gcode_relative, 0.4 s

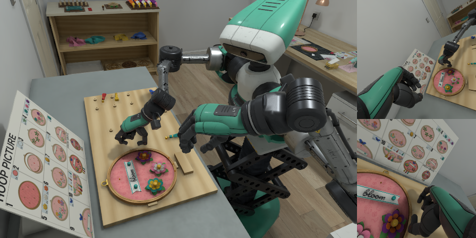R 570 74 879, 2 1 -100, 98 -20 2, 19, tips 17 23 107, 17 70 108, 7 43 72, -10 41 63, -22 40 57. L 440 382 1157, 20 -17 -97, -77 59 -26, 12, tips 15 -33 125, 21 -60 125, 4 -60 126, -12 -61 122, -28 -63 109. Base. Camera 583 724 1504, -21 -76 -61, -97 22 6

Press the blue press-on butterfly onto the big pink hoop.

T1 G91 G1 X-31.2 Y-92.0 Z0.3 A-0.4 B-0.7 C4.5 S19.1
T1 M100 (middle) 0.8 -0.5 1.0
T1 M100 (ring) 0.1 -0.1 2.9
T1 M100 (little) 0.4 -0.7 1.3
T2 G91 G1 X0.0 Y0.0 Z0.0 A0.0 B0.0 C0.0 S12.1
